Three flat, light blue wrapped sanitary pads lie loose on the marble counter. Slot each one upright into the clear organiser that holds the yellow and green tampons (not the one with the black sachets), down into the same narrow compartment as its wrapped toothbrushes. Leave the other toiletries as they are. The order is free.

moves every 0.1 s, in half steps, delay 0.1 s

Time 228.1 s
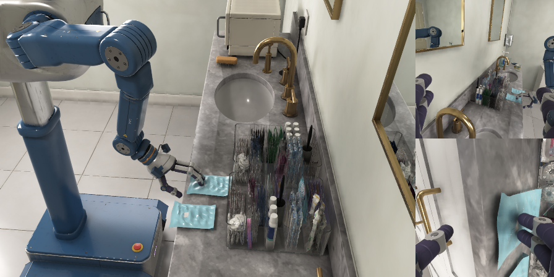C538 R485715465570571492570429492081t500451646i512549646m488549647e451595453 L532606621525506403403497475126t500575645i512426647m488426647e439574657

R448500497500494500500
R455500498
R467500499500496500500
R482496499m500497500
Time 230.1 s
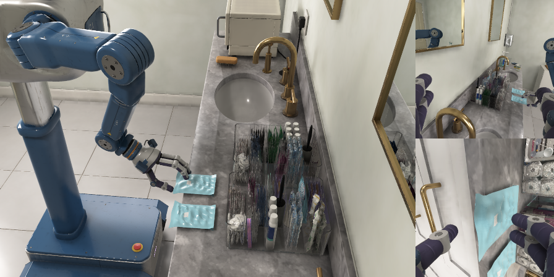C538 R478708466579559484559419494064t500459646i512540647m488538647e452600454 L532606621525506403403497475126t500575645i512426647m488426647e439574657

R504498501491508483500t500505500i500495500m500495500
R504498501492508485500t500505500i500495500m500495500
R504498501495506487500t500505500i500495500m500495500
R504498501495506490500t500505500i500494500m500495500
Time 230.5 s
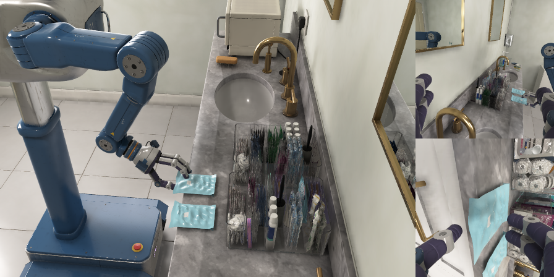C538 R480707466584549477549413495053t500464646i512535647m488533647e458606466 L532606621525506403403497475126t500575645i512426647m488426647e439574657

R501500499t500505500i500494500m500495500
R499504499t500505500i500494500m500495500
R499504499499500499500t500506500i500494500m500495500
R499504499t500506500i500494500m500495500
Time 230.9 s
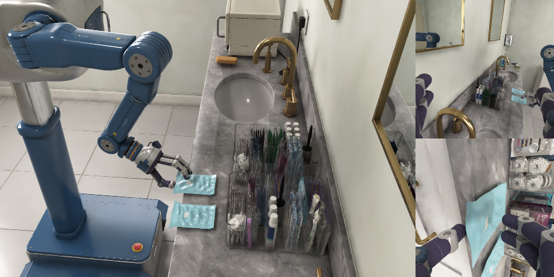C538 R481708466585546475547412496040t500470646i512528647m488527647e459607470 L532606621525506403403497475126t500575645i512426647m488426647e439574657

R499504499t500506500i500494500m500495500
R499500499t500506500i500494500m500495500
R497488500t500506500i500494500m500495500
R497474500t500506500i500494500m500495500
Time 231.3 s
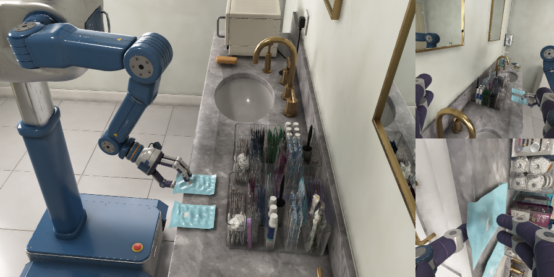C538 R482707466585546475547412496027t500477646i512521647m488521647e459607470 L532606621525506403403497475126t500575645i512426647m488426647e439574657

R499464499t500506500i500494500m500495500
R501460499t500506500i500494500m500495500
R504464498t500506500i500494500m500495500
R507472498t500506500i500494500m500495500
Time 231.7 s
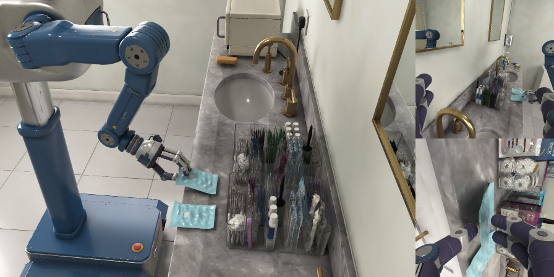C538 R483700466585546475547412496013t500484646i512514647m488516647e458598468 L532606621525506403403497475126t500575645i512426647m488426647e439574657

Rt500506500i500494500m500495500
R497498500t500501499i500498499m500495500
Rt500504498i500496498m500498499
Rt500508497i500493497m500496498
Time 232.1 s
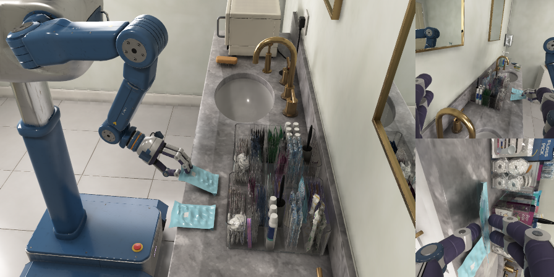C538 R484698466585546475547412496010t500486646i512512648m488513647e457596467 L532606621525506403403497475126t500575645i512426647m488426647e439574657

Rt500512495i500491496m500494497
Rm500493497
Rm500492497
Ri500491497
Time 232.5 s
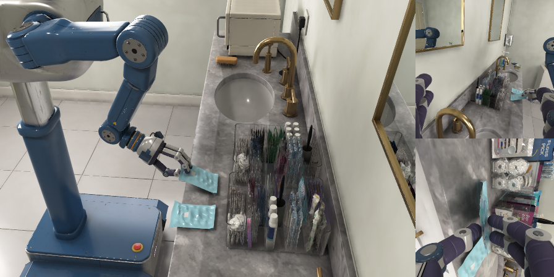C538 R484698466585546475547412496008t500488646i512512647m488513647e457596468 L532606621525506403403497475126t500575645i512426647m488426647e439574657

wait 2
R494484495500500492500
R493466490498498484500
R490446482496498475500
R488428475495498468500
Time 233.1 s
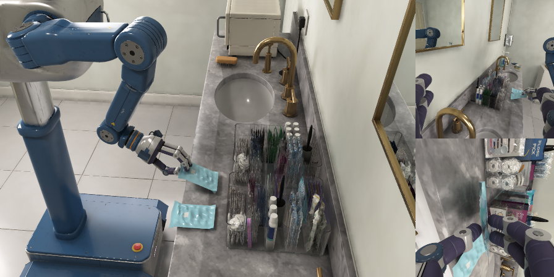C538 R483693465589539475540408497008t500488645i512512647m488513647e455597460 L532606621525506403403497475126t500575645i512426647m488426647e439574657

R491418466493500463500
R496416463493502466500
R515422464497500480500
R537432466500496494500
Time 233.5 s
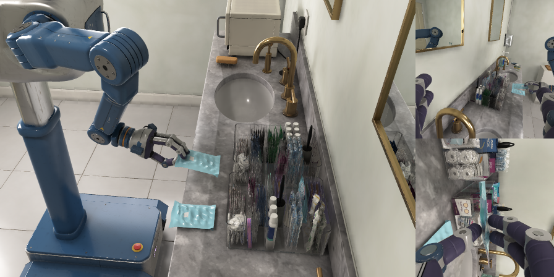C538 R484676458595517473518402501008t500488645i512512647m488513647e440592439 L532606621525506403403497475126t500575645i512426647m488426647e439574657

R547442473503494506500
R550448479503494514500
R549452483505496521500
R545454485509496525500
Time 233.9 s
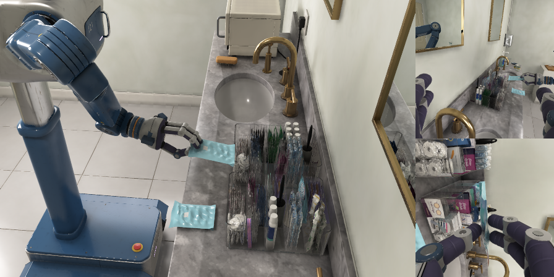C538 R496664454594523477524403499008t500488645i512512647m488513647e419580427 L532606621525506403403497475126t500575645i512426647m488426647e439574657

R539456485511494527500
R536456485509492528500
R533458482512488528500
R533460482513486527500
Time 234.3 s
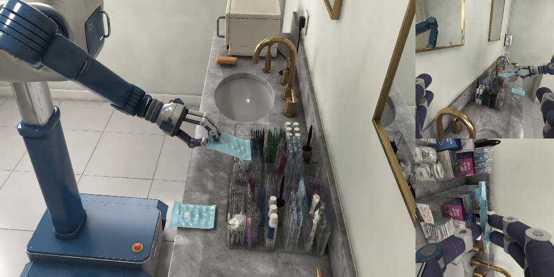C538 R506656453589543484543410495008t500488645i512512647m488513647e406570426 L532606621525506403403497475126t500575645i512426647m488426647e439574657

R536458482515484525500
R535458483515484519500
R528462485512486514500
R514470485509488508500
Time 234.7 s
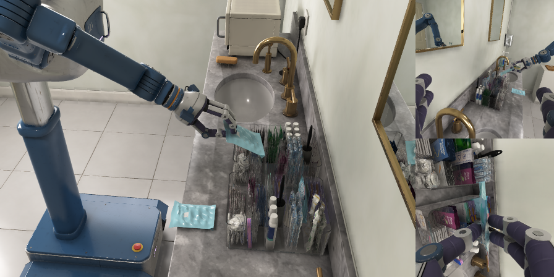C538 R517649451581558499558419491008t500488645i512512647m488513647e405562432 L532606621525506403403497475126t500575645i512426647m488426647e439574657

R498480487
hold
R481488488
hold
